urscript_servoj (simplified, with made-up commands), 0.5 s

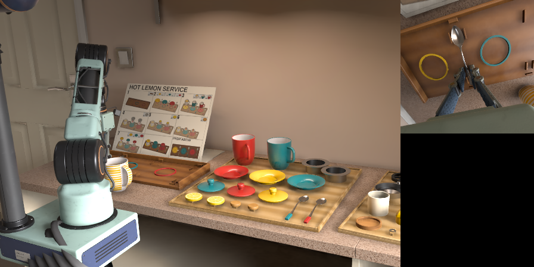R joints -30 49 13 69 -11 64 44, 519 375 835, -1 -1 -100, 0 -100 1, 16. Torso joints 258. Base. Camera -829 -866 1411, 82 50 -27, 50 -86 -6
servoj([-0.5323, 0.8593, 0.2210, 1.2001, -0.1909, 1.1117, 0.7685])
rq_move(225)
set_torso([0.258])
set_base([0.000, 0.000, 0.0000])

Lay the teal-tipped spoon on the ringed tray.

servoj([-0.4603, 0.7239, 0.2262, 1.3319, -0.1720, 1.1126, 0.7128])
rq_move(220)
set_base([0.000, 0.000, 0.0001])
